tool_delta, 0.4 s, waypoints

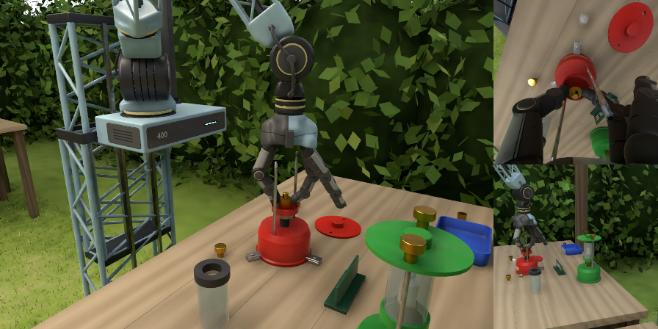R 85 287 683, -1 100 1, 100 1 -9, 20, tips 0 -23 176, 30 110 169, 0 20 178, -30 109 169. Camera 426, 0 31 95, 100 0 0

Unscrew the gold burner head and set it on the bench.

R499501499500500457503t500499500i500502499m500501500r500505496
